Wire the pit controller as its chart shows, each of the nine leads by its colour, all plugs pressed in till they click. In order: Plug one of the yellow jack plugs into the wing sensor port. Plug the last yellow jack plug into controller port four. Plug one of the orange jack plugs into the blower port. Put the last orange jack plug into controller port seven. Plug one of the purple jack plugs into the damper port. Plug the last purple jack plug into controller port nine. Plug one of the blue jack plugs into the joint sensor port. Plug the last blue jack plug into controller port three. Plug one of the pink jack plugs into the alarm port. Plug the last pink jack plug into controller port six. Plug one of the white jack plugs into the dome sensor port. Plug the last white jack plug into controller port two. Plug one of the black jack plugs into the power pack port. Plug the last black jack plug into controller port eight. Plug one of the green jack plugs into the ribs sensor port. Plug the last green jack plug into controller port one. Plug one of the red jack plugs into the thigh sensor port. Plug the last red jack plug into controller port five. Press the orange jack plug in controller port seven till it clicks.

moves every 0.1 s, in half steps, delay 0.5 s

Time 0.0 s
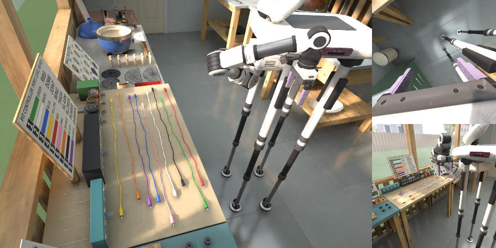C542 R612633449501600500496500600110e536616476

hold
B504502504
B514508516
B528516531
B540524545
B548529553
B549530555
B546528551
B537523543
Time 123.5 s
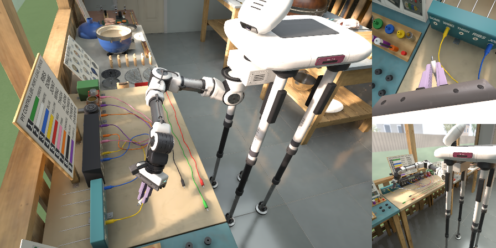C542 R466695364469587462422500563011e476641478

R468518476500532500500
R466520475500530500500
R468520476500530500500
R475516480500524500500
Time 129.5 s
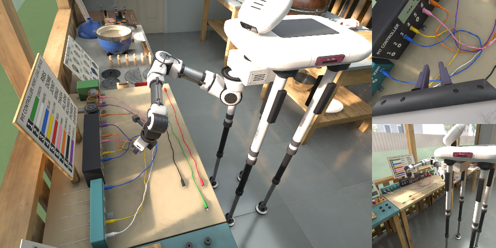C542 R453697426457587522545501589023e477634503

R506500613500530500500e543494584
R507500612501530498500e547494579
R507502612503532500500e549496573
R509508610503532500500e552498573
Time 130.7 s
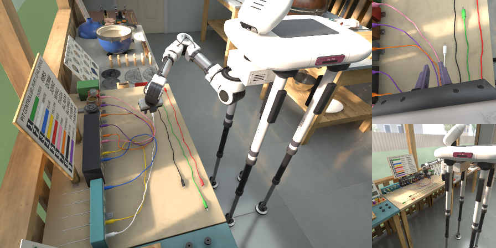C542 R457700496478587544590500543023e501632553

hold
hold
R506512502500506500500
R511522506500512500500
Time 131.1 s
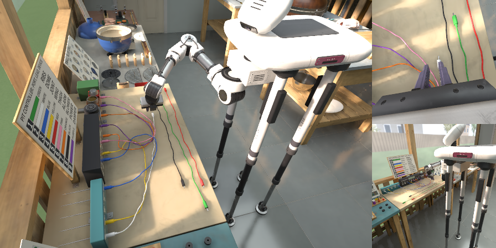C542 R458708512485587547595500530023e507636561

R513530506500512500500
R512530504500512500500
R507528503e494508498
R502526501
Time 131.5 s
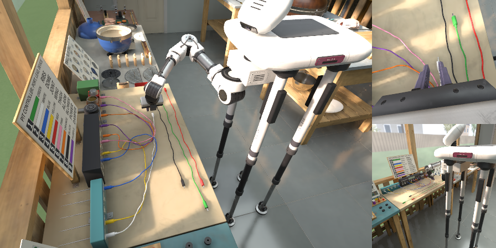C542 R458708512486587548596500529023e508636562

R500524500
R501522498
R501514498
hold
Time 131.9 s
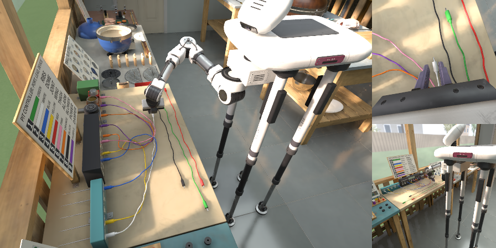C542 R461715513490587549598500521023e506639562

hold
hold
R500500500500500500477
hold
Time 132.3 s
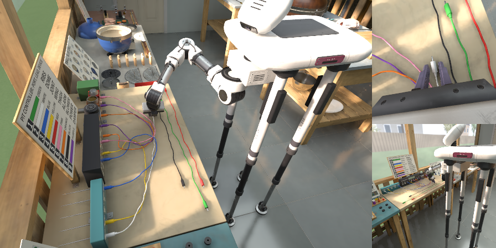C542 R461719513490587549598500520023e505641562

hold
hold
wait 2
R498488499
R495466493500496500500
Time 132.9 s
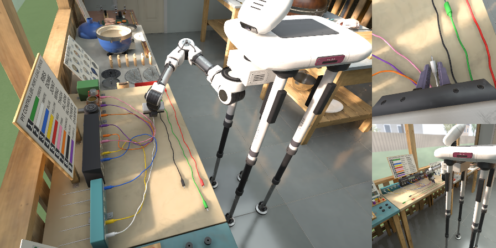C542 R461720513490587549598500520013e505642562

R493444487500492500500
R491434480500488500500e504460488
R485438467500482500500
R478446451500474500500
R472460439500466500500
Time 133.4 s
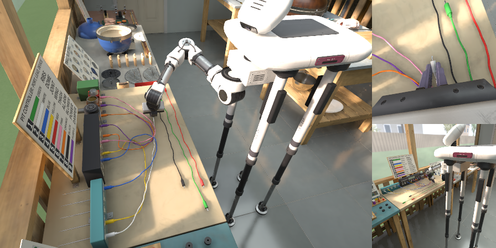C542 R461718513490587549598500521011e505641562

R470472432500462500500
R468480428500460500500
R468482428500460500500e469492462
R470484426500460500500
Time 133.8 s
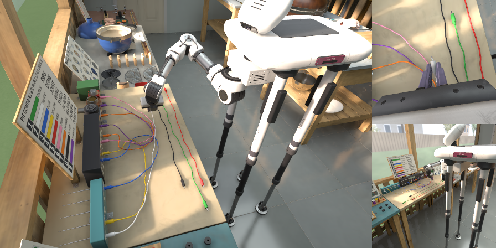C542 R458705507484587547595500531011e506635560

R470486426499460502500
R470490426499460502500
R470494426499462502500
R470496426500462500500e474502466
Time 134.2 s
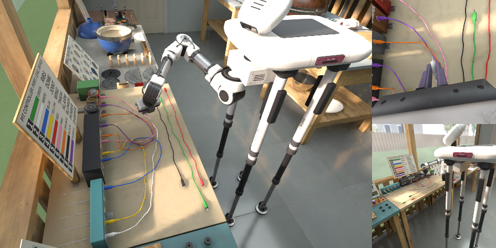C542 R452699493473587541583500556011e500633553

R470498426500460500500e476502465
R472498426500460500500e477506468
R472500426499460502500e477512468
R471500425499460502500e477512468
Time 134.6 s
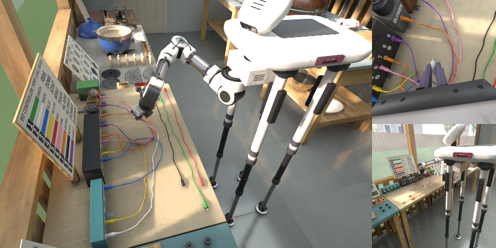C542 R446697477462587532564500577011e494633546

R471500425500460500500e477514468
R474502425500460500500e478514467
R474506425499460502500e480516468
R474510427499462502500e480520471
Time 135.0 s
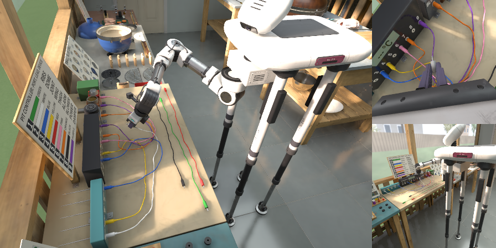C542 R440696462455587520539499592011e488634538

R477514433498464499500e481520472
R478518436500466500500
R478524438499468502500
R481524444499470502500
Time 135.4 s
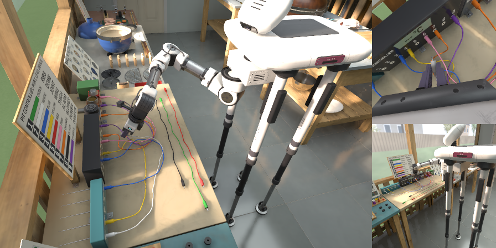C542 R434697446451587506512499599011e483636531

R485522455498476499500
R490514471500484500500
hold
R500500497
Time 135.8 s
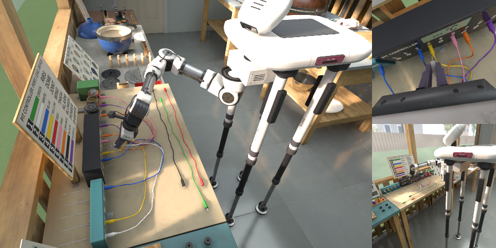C542 R429700432451587493486499599011e479640524

hold
hold
hold
R503504487
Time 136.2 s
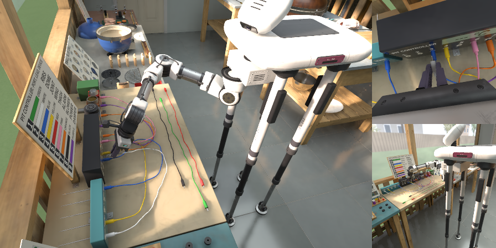C542 R426704424453587486471500596011e476646519

R506510474e493500477
R505518465e491504470
R501520464e491508470
R498522470
R494522479
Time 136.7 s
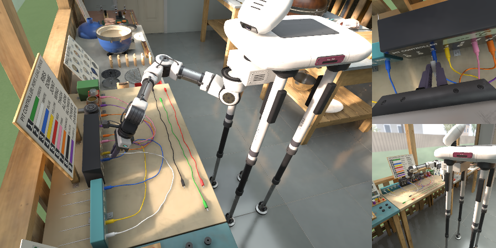C542 R426704424452587486471500596011e476646519

R486514489
R478506492
R475500493
R475500493
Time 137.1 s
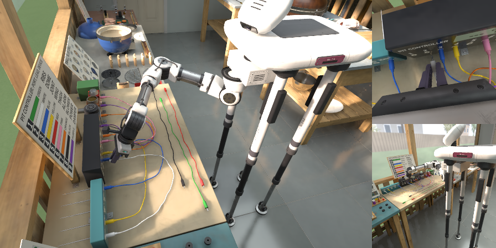C542 R427706418452587486471500596011e475647513

R471500492
R471500492
R475500493
hold
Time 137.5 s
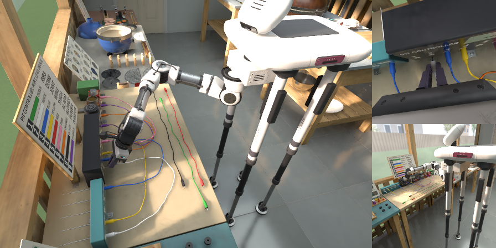C542 R424710414452587486471500596011e474649510

hold
hold
R494500498497498503500e502492504
R502500501497498500500
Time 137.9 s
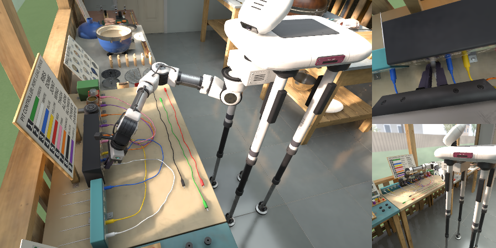C542 R421710413454588487471499596011e473651507

R504500501
hold
hold
R504498501501500498512
hold
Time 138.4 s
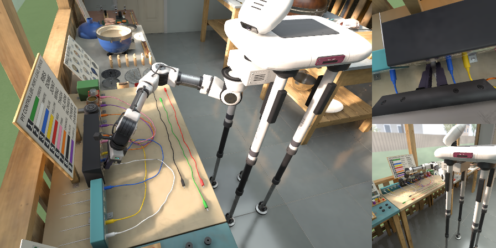C542 R421710413454588487472499596011e473650507

hold
hold
R502498501
R512482504
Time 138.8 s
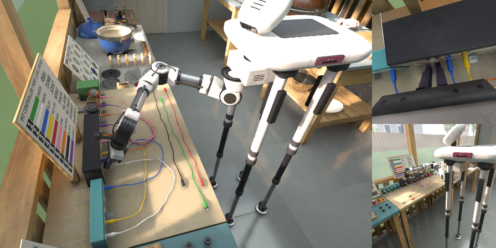C542 R421710413454588486471500596011e473650508

R525460510
R537444525500504500500
R539442544500510500500e517460539
R530460574500520500500e523460557
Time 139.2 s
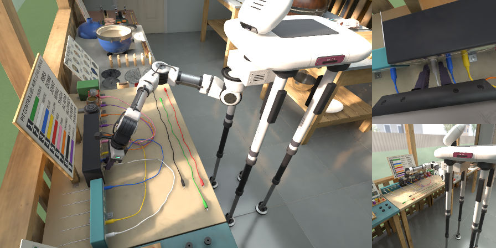C542 R422710413455588486471500596023e473649508

R522482600500528500500e527472571
R516496613500532500500e532482578
R515500615500534500500e535486577
R515500615500534500500e539486576
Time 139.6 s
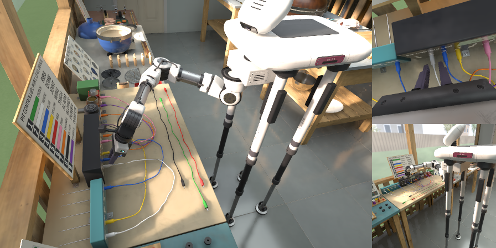C542 R427701417454588487473500596023e475646511

R514500617500534500500e542488572
R514500617500534500500e546490571
R514500617501534498500e548490567
R515500615503532500500e551490564
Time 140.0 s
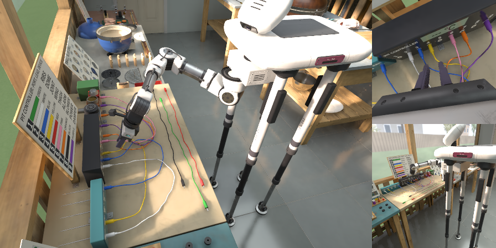C542 R432697437452588496492500600023e480639525

R516500613502532501500e555492563
R518500615500534500500e557494559
R516500616500534500500e560494556
R515500615501534498500e561492552
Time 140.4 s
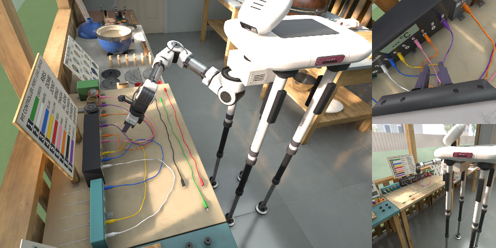C542 R435697461452587507516501599023e489637541

R516500613501534498500e562494548
R516500613500532500500e563498543
R516500613502532501500e563498540
R516500613502534501500e561500536
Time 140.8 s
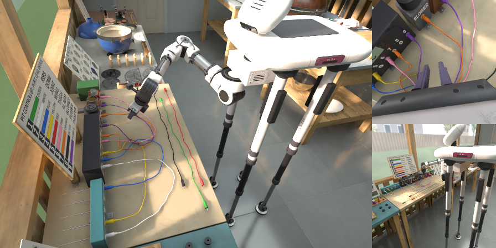C542 R438697485455587518539501592023e500635555

R518500615501534498500e560500533
R518500615501534498500e559502529
R519500613502532501500e558498524
R517504612502532501500e555502521
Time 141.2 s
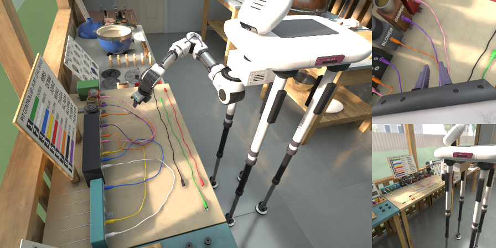C542 R441697509460587529560501580023e513634565

R517506612500534500500e547504518
R517514609500532500500e541508516
R517522603502530501500
R516534598503528500500
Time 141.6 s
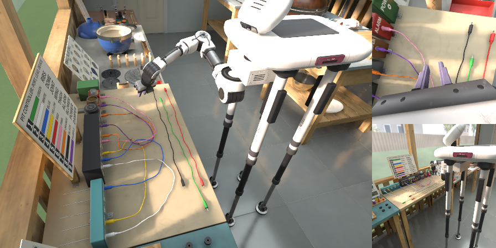C542 R445697533469587538577500564023e526635573

R513540588501526498500
R511540568500522500500e509520508
R509532549500516500500
R504516524
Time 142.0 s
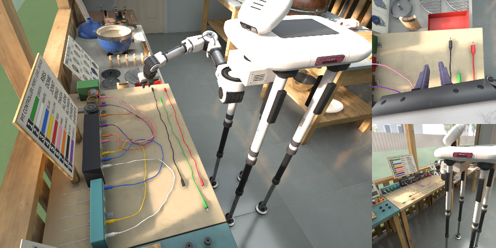C542 R448699557478587544590500544023e537636577

R501506508
hold
hold
R512516507
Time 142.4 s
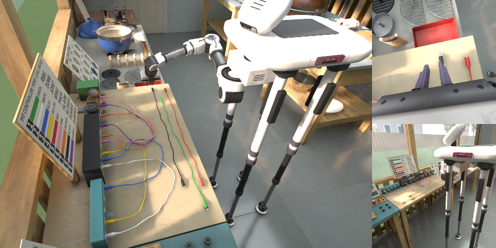C542 R451707573486587548596500528023e541641580

R523532513
R521540512
R511536506
R503534503e500512503
R502530501e499506502
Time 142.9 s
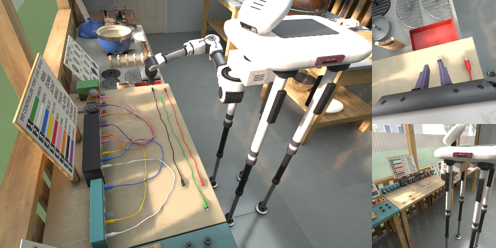C542 R451708575487587548597500526023e541642580

R500518500e499506502
hold
hold
R500500500
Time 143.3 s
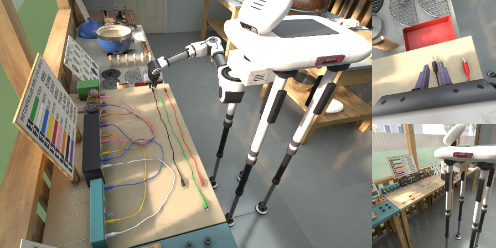C542 R455715578487587548597500526023e544645582

R500500500500500500477
hold
hold
hold
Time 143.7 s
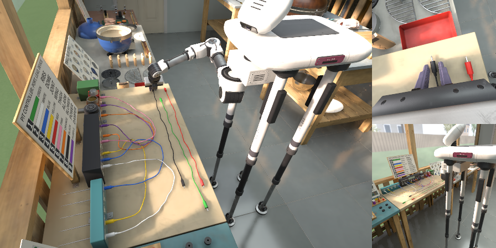C542 R455720578487587548597500526023e544647582

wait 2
R500496500500498500500
R494478498500496500500
R488456496500492500500
R482440493500488500500e501468493
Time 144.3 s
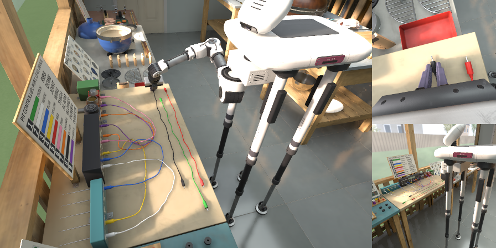C542 R455720578487587548597500526012e544647582

R478436492500484500500e503466493
R468440489500478500500e498472493
R459450484500470500500e492482494
R451462481502466501500e487490494
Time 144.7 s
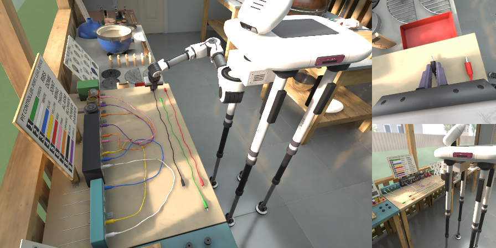C542 R455718578487587548596500527012e544646582

R447474480502464501500e487500497
R445480479500462500500e484504497
R445482479499462502500e481506498
R446486477499462502500e481508498
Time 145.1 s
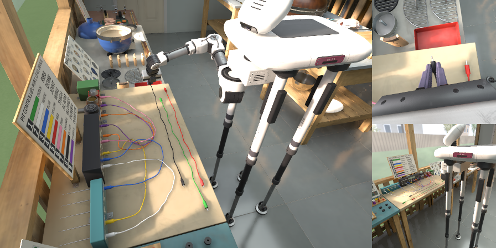C542 R450705576481587546592500538012e544640580

R446488477500462500500e477510497
R446492477500460500500e477514497
R446494477502460501500e478516498
R446498477500462503500e474518497
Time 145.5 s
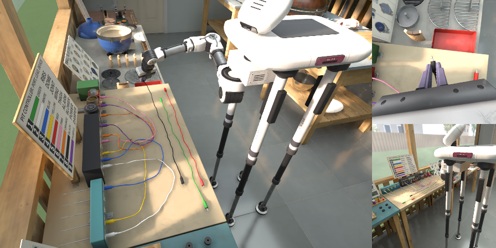C542 R439699572470587540579500561012e541639579

R448498476500462500500
R449500477500462500500
R448500476500462500500
R448502476499462502500
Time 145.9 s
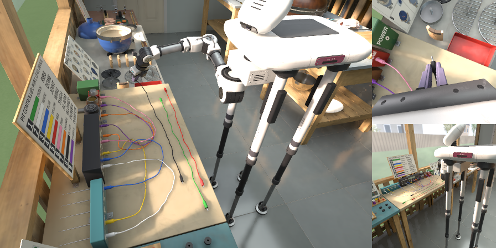C542 R429696567461587531562500578012e536641579

R449504477499462502500
R452508479500464500500e466520488
R455512479502466501500
R458514479502468501500
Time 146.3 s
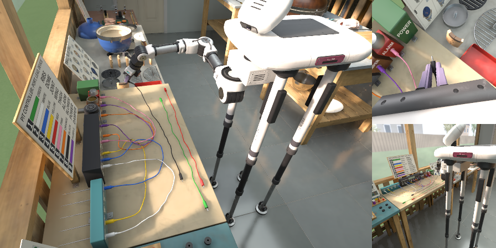C542 R417696562454587518535500594012e531645578

R460518480500468500500
R457520480500468500500
R458522482500470500500
R467518484500476500500
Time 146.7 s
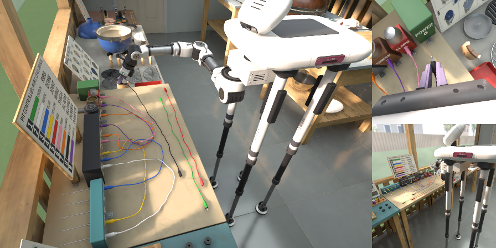C542 R407697557451587505511500599012e523651576

R476514488502482501500
R487506494502490501500
hold
hold
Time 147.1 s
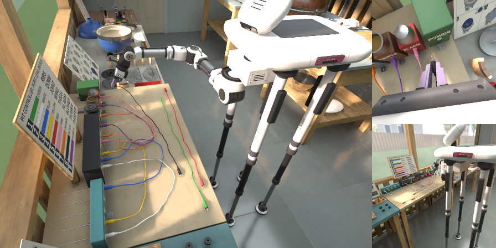C542 R397700552451587492485500599012e515656572

hold
R495504516e497498497
R488510534e489502494
R482514545e485510490
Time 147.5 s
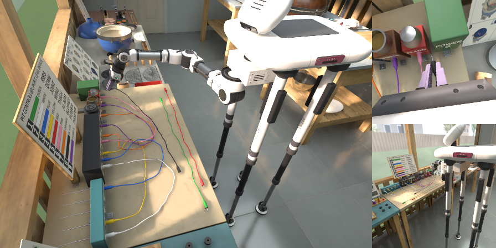C542 R392703550452587486471500596012e509660569

R479520545e484514487
R478524534e479516485
R479524519e480514486
R478514505e480506484
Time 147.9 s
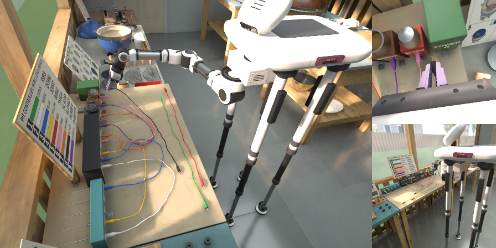C542 R391704552452587486471500596012e509660568

R477508497e477504481
R474500491e475500477
R474498491e473498476
R474498491e470498476
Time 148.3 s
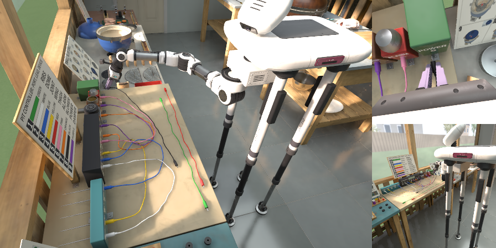C542 R387708560453587486471500596012e505663566

R471500492e475500474
R475500493
hold
hold
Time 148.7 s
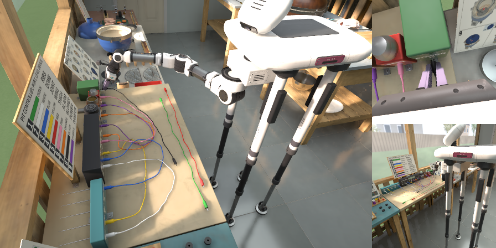C542 R382710559453587486471500596012e501664562

R496498499499500504500
R504498501500500503500
R506498502
R504498501500500500500
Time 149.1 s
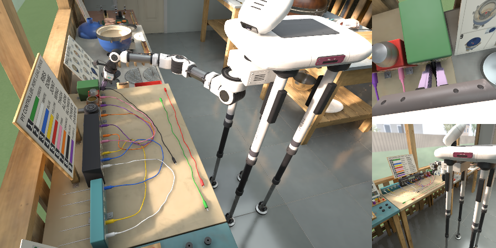C542 R380710559455588486471500596012e496663557

hold
hold
R504498501501500498511
hold
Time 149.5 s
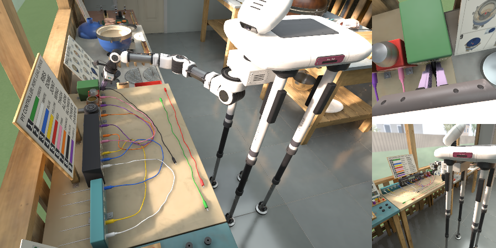C542 R380710559454587486471500596012e497663558

hold
R504498501498498499500
R504496501
R513480503
R527458504
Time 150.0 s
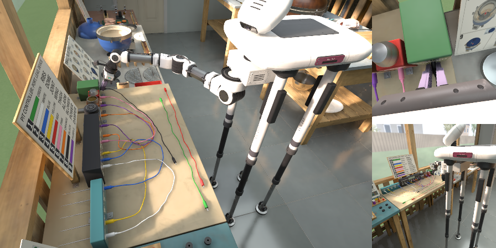C542 R380710559454588486471500596012e497663558

R545442498500496500500
R559442481500490500500e557468544
R569460450500478500500e560476543
R573482423500470500500e558496539
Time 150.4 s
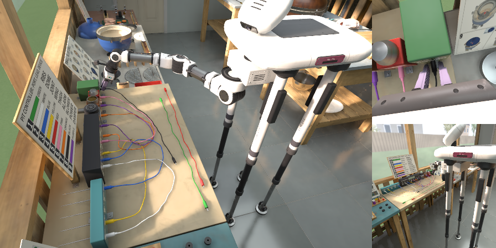C542 R381709559454588486471500596023e497663559

R573496407500464500500e549506532
R572500404498464499500e540506524
R574502403498464499500e533508519
R574500403497464500500e530508517
